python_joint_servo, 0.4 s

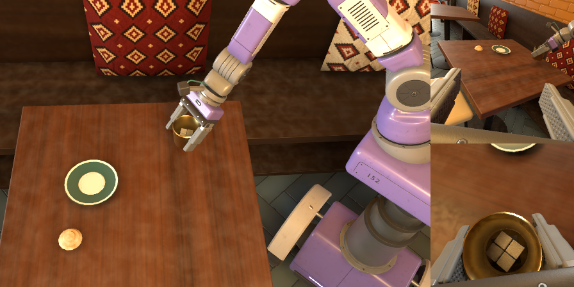R joints 67 28 5 115 109 19 22, 342 -551 97, 59 -16 -79, -26 -97 0, 69. L joints 20 39 4 110 68 67 32, 461 63 264, 16 -98 -14, -99 -16 3, 94. Torso joints 212. Camera 844 -137 1013, -49 -30 -82, -63 78 9
right.servo_j([1.165, 0.494, 0.088, 2.010, 1.902, 0.325, 0.382])
right.gripper.move(0.069)
left.servo_j([0.350, 0.684, 0.076, 1.921, 1.182, 1.173, 0.559])
left.gripper.move(0.094)
torso.move(0.212)

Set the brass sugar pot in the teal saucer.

right.servo_j([1.120, 0.525, 0.099, 1.935, 1.945, 0.262, 0.423])
right.gripper.move(0.059)
